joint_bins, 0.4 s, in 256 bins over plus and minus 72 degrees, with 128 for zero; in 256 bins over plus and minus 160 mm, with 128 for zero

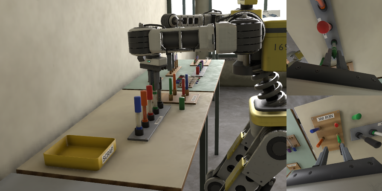R joints 86 69 -82 123 -88 95 -125, 358 -273 162, 0 0 -100, 2 100 0, 40. L joints 88 4 -92 90 -92 88 145, 388 -62 125, 0 0 -100, 86 -52 0, 17. Torso joints 380. Base. Camera 73 1201 464, 27 -92 -28, -96 -26 -5

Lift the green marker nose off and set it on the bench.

128 128 128 128 128 128 128 92 132 128 131 126 132 132 122 0 128 128 128 128
